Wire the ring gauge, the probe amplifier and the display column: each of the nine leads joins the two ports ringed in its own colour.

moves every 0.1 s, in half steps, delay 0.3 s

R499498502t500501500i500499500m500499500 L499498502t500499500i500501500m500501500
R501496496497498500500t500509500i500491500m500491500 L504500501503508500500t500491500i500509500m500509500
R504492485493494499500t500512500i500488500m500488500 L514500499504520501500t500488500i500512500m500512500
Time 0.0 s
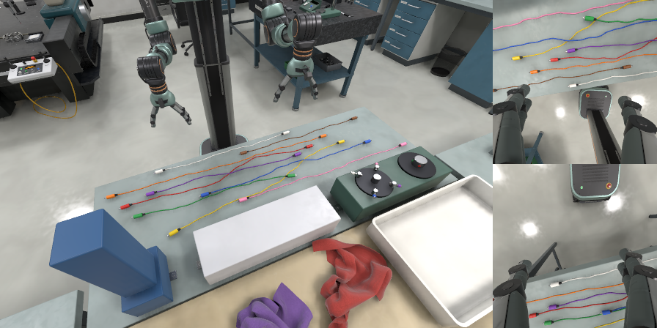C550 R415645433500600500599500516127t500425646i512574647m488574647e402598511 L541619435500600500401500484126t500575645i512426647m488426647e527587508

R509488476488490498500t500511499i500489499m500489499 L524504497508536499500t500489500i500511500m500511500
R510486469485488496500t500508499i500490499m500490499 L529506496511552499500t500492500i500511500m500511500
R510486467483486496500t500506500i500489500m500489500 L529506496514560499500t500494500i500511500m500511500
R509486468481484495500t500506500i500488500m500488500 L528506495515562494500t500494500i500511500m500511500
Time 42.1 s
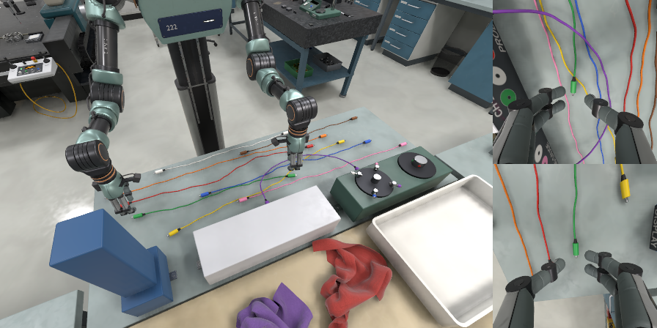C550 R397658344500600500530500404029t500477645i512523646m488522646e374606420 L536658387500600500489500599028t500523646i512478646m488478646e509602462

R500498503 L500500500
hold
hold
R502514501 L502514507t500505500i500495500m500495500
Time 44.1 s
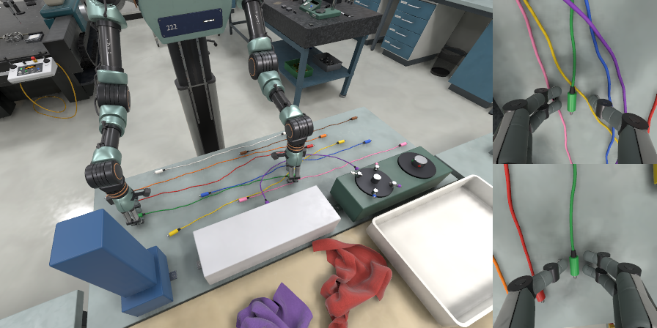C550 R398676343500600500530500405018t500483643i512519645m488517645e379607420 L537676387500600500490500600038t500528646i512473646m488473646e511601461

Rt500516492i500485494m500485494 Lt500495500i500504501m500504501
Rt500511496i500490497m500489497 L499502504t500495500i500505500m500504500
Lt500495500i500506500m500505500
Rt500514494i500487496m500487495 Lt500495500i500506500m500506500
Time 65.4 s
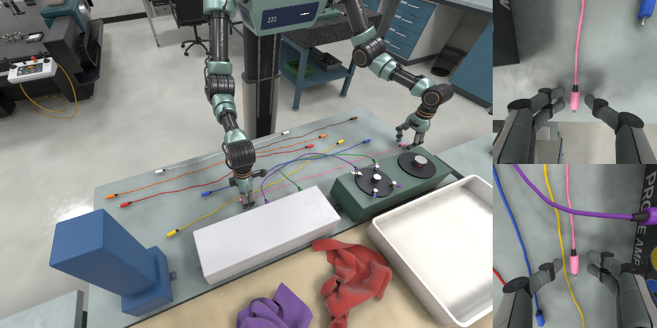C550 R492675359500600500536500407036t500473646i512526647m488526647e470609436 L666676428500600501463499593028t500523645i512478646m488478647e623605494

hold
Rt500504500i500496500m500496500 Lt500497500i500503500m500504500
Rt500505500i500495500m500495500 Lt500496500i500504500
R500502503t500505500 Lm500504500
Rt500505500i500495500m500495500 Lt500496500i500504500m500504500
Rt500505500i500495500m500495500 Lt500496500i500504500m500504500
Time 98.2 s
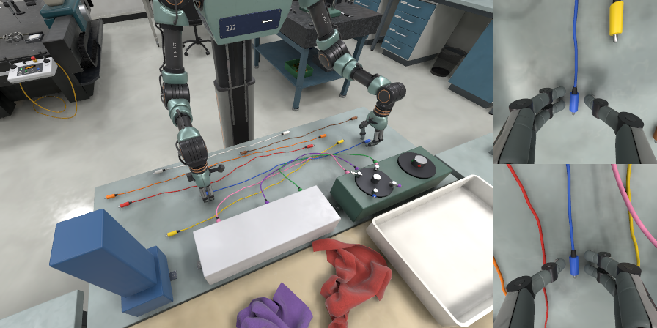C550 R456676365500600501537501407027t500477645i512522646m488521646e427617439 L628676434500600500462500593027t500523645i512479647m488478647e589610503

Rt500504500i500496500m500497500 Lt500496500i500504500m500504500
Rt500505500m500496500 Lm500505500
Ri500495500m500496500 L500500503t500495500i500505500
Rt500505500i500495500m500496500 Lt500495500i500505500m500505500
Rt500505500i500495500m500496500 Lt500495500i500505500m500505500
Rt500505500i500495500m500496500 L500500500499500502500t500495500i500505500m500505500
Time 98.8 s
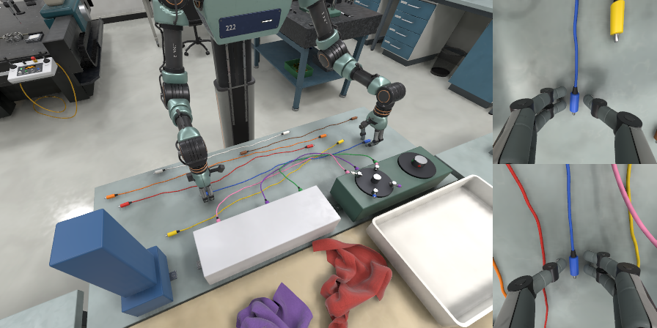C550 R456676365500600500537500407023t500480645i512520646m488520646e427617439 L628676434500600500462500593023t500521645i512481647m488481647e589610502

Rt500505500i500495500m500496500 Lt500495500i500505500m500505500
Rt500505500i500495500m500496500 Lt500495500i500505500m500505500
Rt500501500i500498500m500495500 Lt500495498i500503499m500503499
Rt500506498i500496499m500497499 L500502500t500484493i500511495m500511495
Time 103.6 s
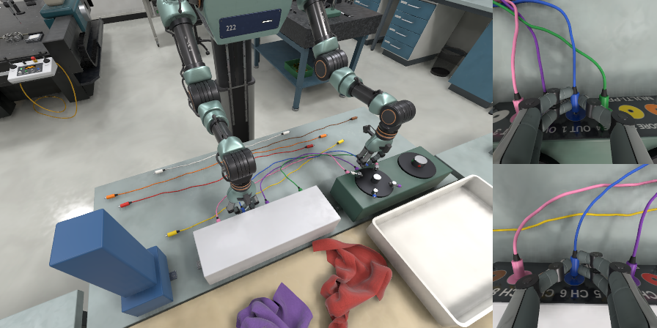C550 R491665341500600500589500545007t500487645i512511646m488511646e460603414 L610665390499600500596500528006t500512645i512489646m488489646e575602461

R510494472 L509496476
R509494474 L509496476t500475486
R508496475t500526484i500479489 L508494475t500474485i500521490m500520490
R508496478 L509496476
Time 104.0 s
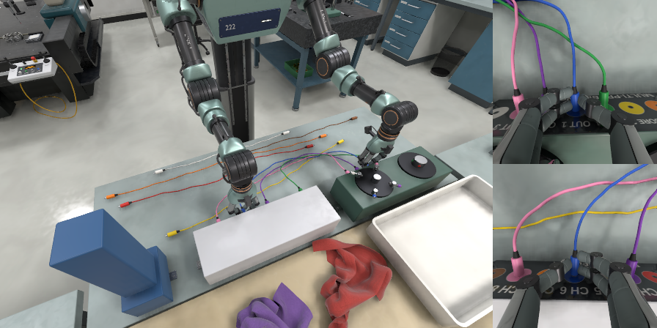C550 R492665340500600501589500545006t500488645i512511646m488511646e461601411 L610665389499600501596501528006t500512645i512489646m488490646e576599458

R504498485 L504498485
R501498496 L501498496
R499500502 L499498502
R498500506 L496498505
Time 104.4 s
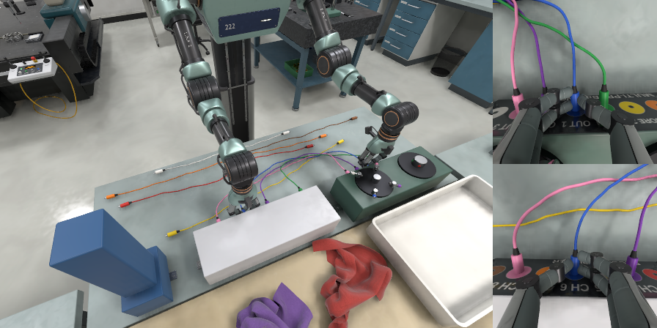C550 R492665339499600502589500545005t500489644i512512646m488511646e462599410 L610665388499600502596501528005t500512644i512489646m488490646e577598457

hold
L497498503
hold
Lt500476487i500519491m500519491
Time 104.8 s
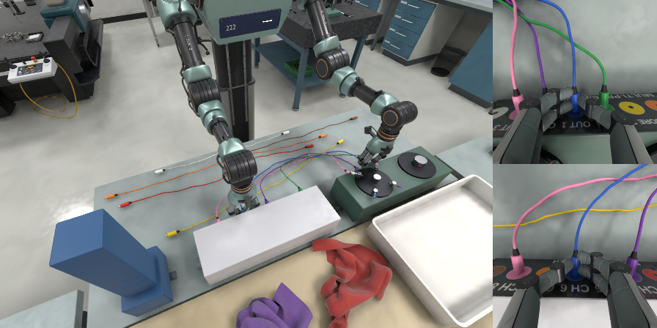C550 R492665339500600500589500545005t500490644i512511646m488511646e460602412 L610665389499600500596500528005t500512644i512489646m488490646e576601460

Rt500519490i500483492m500485493 Lt500484492i500513494m500512494
Rt500507497i500494498m500495498 Lt500494498i500504499m500504499
Rt500499500i500501500m500501500 Lt500501500i500499500m500499500
Rt500498500i500502500m500502500 Lt500502500i500498500m500498500
Rt500497500i500503500m500503500 Lt500502500i500497500m500497500
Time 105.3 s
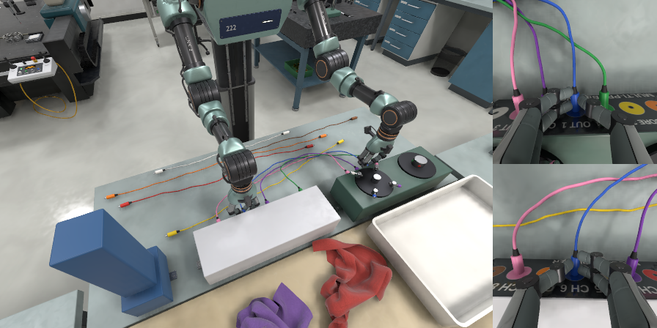C550 R492665340500600500589500545005t500489644i512512646m488511646e460603413 L610665389500600500596500528006t500512645i512489646m488490646e576602461

Rt500496500i500504500m500504500 Lt500503500i500496500m500496500
Rt500491501i500508500m500508500 Lt500509500i500491500m500491500
Rt500492501 Lt500509500
Lt500505500
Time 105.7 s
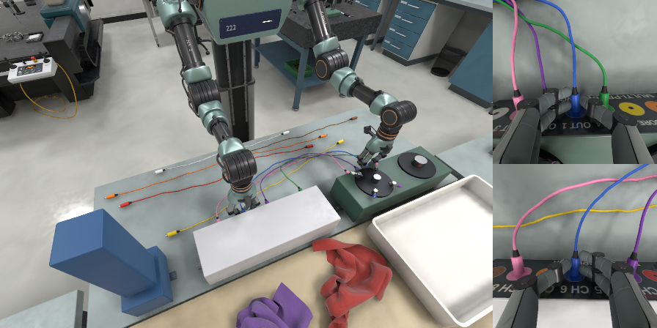C550 R492665340500600500589500545012t500486644i512515647m488514646e460603413 L610665389500600500596500528012t500515645i512487647m488487646e575602461

hold
R499494504 L499496504
R495476512 L496484507
R488458524 L496468515
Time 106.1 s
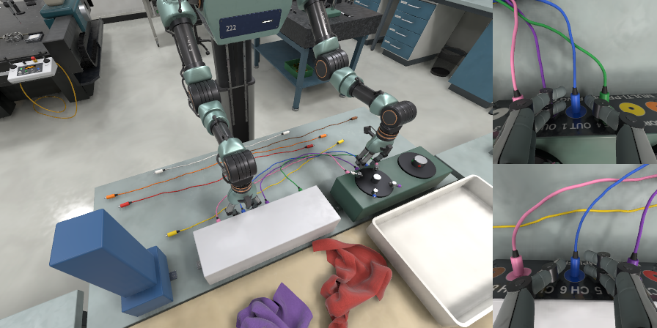C550 R492665340500600500589500545027t500478645i512521647m488521646e460603413 L610665389499600500596500528028t500523645i512479646m488479646e575602461

R473446545500502500500 L488456529500498500500
R455446559500508500500 L481452547500492500500
R435466537500528500500 L479460556500468500500
R421488504502550501500 L481474557500444500500
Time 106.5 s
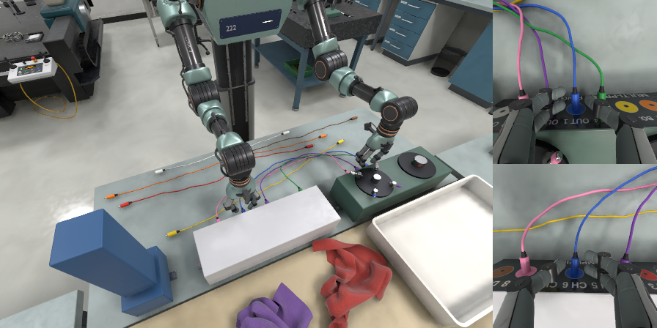C550 R490659343500600500589500545028t500477645i512522647m488521646e459605416 L610661391500600500596500529028t500523645i512478647m488479646e575603462

R423502480502560501500 L484488550503434500500
R432506472501560498500 L487496544503432500500
R439504473501560498500 L488500542500432500500
R441502477500562500500 L491502545500432500500
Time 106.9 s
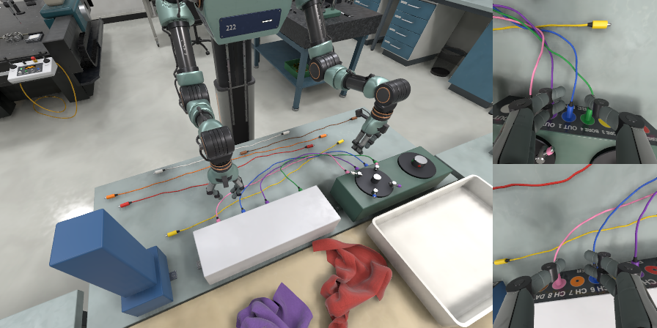C550 R476653348500600500598500521028t500477645i512522647m488521646e449610421 L605654402500600500584500555028t500523645i512478647m488479646e573609472

R441502479499562502500 L493502546500432500500
R441502479499562502500 L493504546500430500500
R446504478500560500500 L492506543500434500500
R444504476500560500500 L494506542500434500500
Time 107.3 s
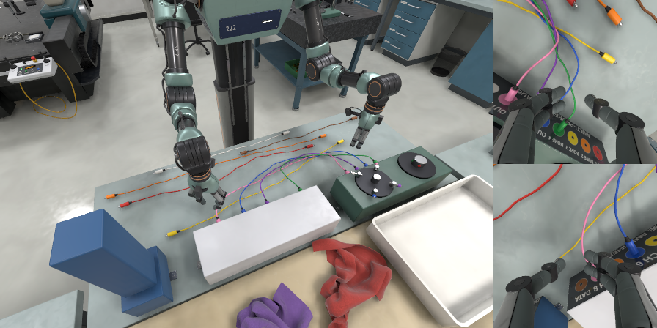C550 R463655342500600500597500475028t500477645i512522647m488521646e438608417 L603654411501600500546500589028t500523645i512478647m488479646e572613481

R441504474500560500500 L492506543502432501500
R438504474498560499500 L491504545502432501500
R434504473498558499500 L492506550500434500500
R433502475500552500500 L490506552498440499500
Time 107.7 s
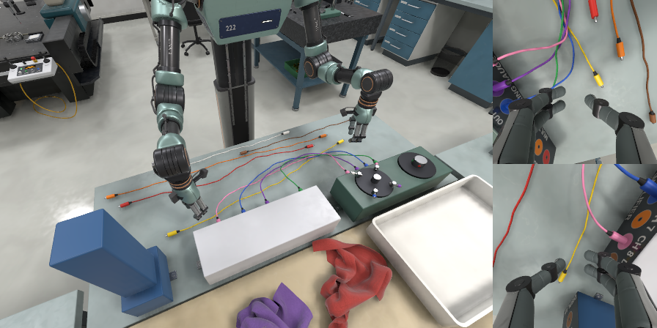C550 R451656336500600500576500435028t500477645i512522647m488521646e430605413 L601656420501600500498500600028t500523645i512478647m488479646e572616491

R443502478500538500500 L493504546500458500500
R455502483499522502500 L494504535500476500500
R475500489 L497502519500490500500
hold
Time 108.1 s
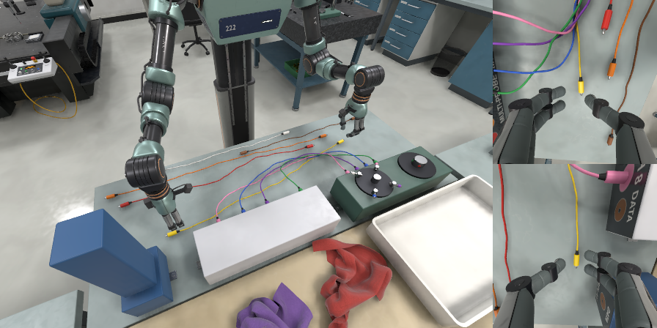C550 R437657330500600501544500410028t500477645i512522647m488521646e423600409 L599657431501600500453500588028t500523645i512478647m488479646e573617502

R500498503500500500500
hold
hold
hold
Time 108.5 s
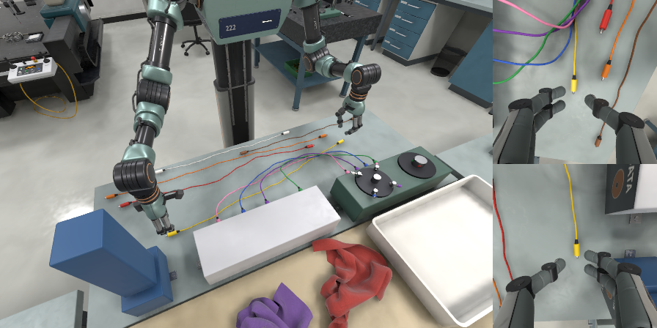C550 R432658328500600500538500407028t500477645i512522647m488521646e421598407 L599657434501600501447500585028t500523645i512478647m488479646e573617507

L500500503
L502500501
hold
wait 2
R500512500 L500514503
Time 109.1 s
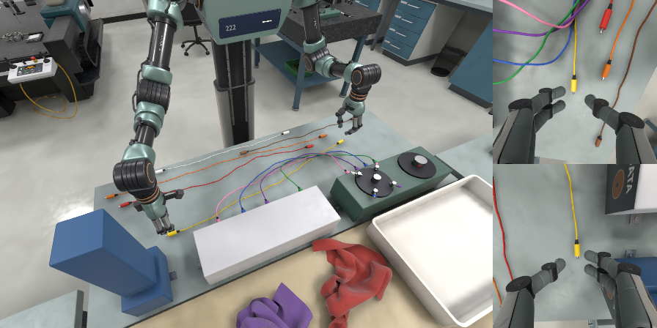C550 R432658328500600500538500407028t500477645i512522647m488521646e421598407 L599658434500600501447500585028t500523645i512478647m488479646e573617507

R501530498 L500532503499498502500
R504544495 L500546503
R504552495 L500554500
R503552497 L500556500
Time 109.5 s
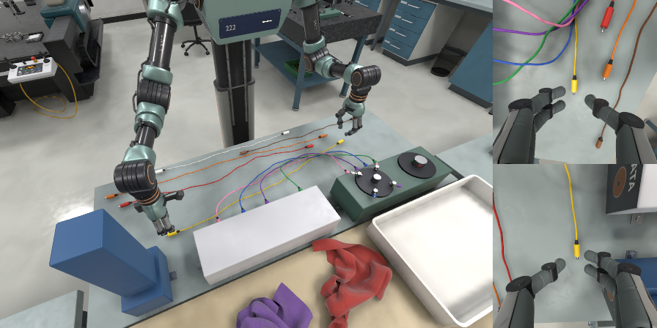C550 R432660328500600500538500407028t500477645i512522647m488521646e421598407 L599660434500600501447500585028t500523645i512478647m488479646e573617507

R503548500 L499550502
R500536503 L499536502
R497524503 L500524503
R499508502 L500512503
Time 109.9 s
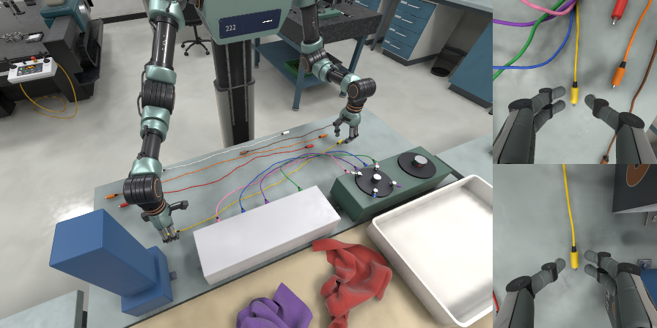C550 R433671326500600501538500407028t500477645i512522647m488521646e426597404 L599672433500600501447499585028t500523645i512478647m488479646e570618507

hold
hold
Rt500504500i500496500m500496500 Lt500496500i500504500m500504500
hold
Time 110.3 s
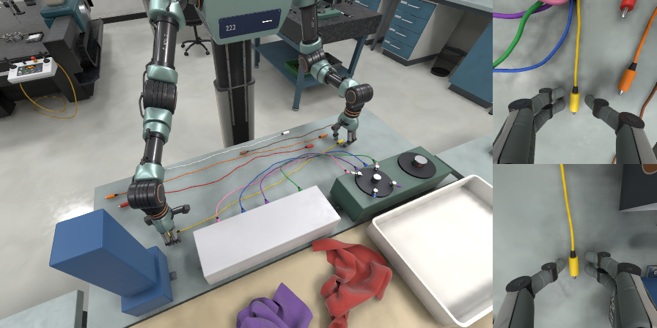C550 R433676326500600500538500407027t500477645i512522646m488521646e428596403 L599676433500600500447500585028t500523645i512478646m488479646e569618507

Rt500504500i500495500 Li500504500
Rt500504500i500495500m500496500 Lt500496500i500504500m500504500
Rt500504500 Lt500496500i500504500
Rt500504500i500496500m500496500 Lt500496500i500504500m500504500
Rt500504500i500496500m500496500 Lt500496500i500504500m500504500
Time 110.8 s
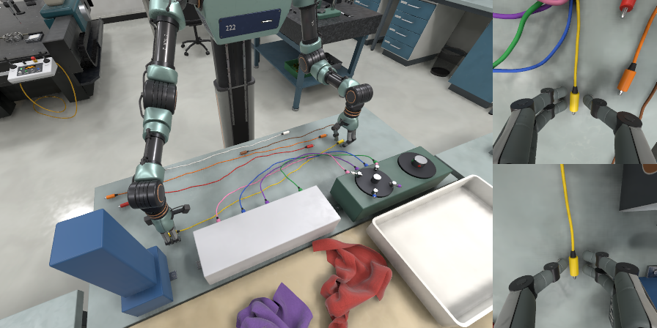C550 R433676326500600500538500407021t500481645i512519646m488518646e428597403 L599676433500600500447500585022t500520645i512481646m488482646e569618507

R502500501t500504500i500496500m500496500 Lt500496500i500504500m500504500
Rt500499500i500495500m500499500 Lt500496500i500504500m500504500
Rt500505498i500497499m500497499 Lt500495500i500504500m500504500
Rt500516493i500489495m500489495 Lt500499500i500499500m500499500
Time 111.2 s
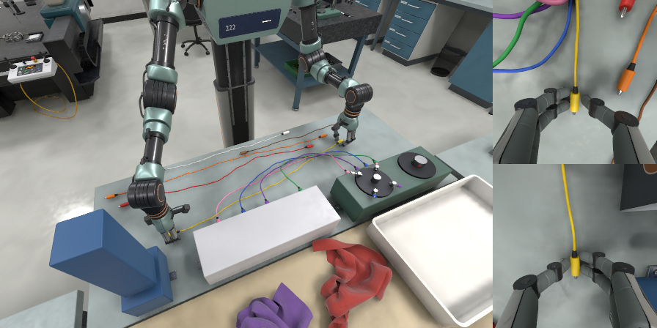C550 R433676326500600500538500407013t500485645i512515646m488515646e428596403 L599676433500600500447500585015t500518645i512485646m488485646e569618507

Rt500526486i500482491m500481491 Lt500489495i500507497m500507497
Rt500527485i500479490m500479490 Lt500479489i500516493m500515493
Lt500472484i500522489m500522489
hold
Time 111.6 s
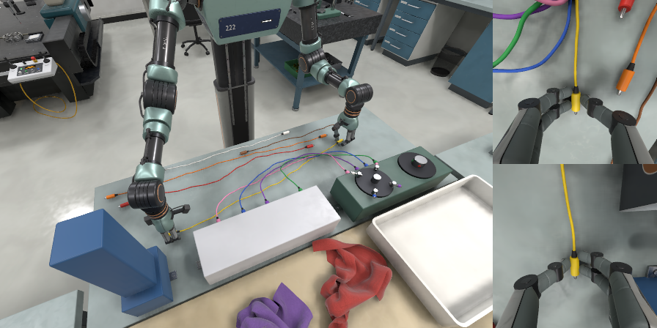C550 R433676326500600500538500407009t500487645i512512646m488513646e428596403 L599676434500600501447499585011t500516646i512488647m488488647e569618507

Lt500475486
hold
hold
R498488506t500523488i500481492m500482492 L499492502
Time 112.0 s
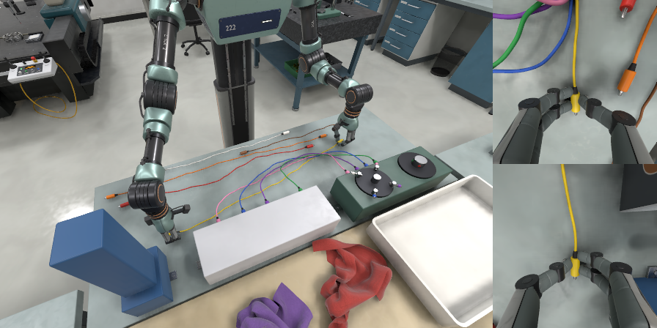C550 R433676326500600500538500407006t500489644i512511646m488512645e428596403 L599676433500600500447500585006t500513644i512490646m488490646e569618507

R495468512t500525486i500479490m500480491 L496480499
R493442518498494499500t500520489i500483492m500484493 L488462495499506502500t500478488i500518491m500518491
R491420526500484500500t500517491i500485493m500486494 L484446494499518502500t500483492i500514494m500514494
R513420534500468500500t500520490i500483492m500484493 L486434491500536500500
R552440538500450500500t500523488i500481491m500482492 L494432485500554500500
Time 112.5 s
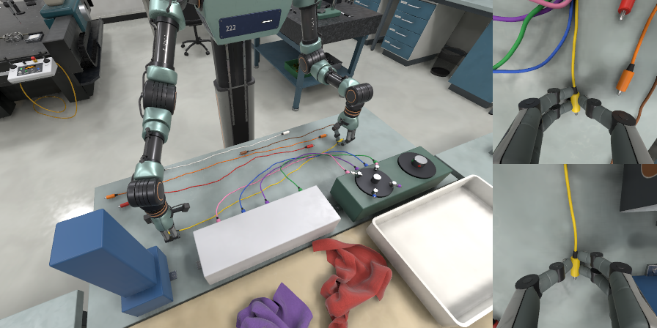C550 R433673327500600500538500407006t500489644i512511646m488512646e426598405 L598675433500600500447500585006t500512644i512490646m488490646e569618507

R577464539500438500500t500525486i500479490m500480491 L509442476500566500500
R587482534500434500500 L529462472500570500500
R584492531502436501500t500523488i500481491m500481492 L543480471500570500500
R579492527502438501500t500517491i500486493m500486494 L546490471500570500500
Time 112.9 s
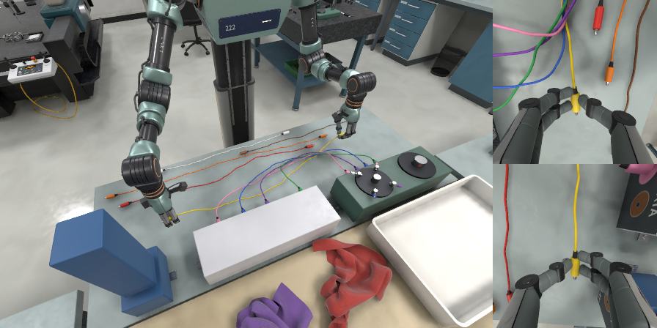C550 R436659334500600499558499418006t500488644i512511646m488512646e420602412 L596662430500600500469500595006t500513644i512490646m488490646e569618504

R578492529500438500500 L544492472498570499500t500483492
R575494529500438500500 L543492474498570499500
R576496530500436500500 L546492471498570499500
R576494530500436500500 L546494471498570499500
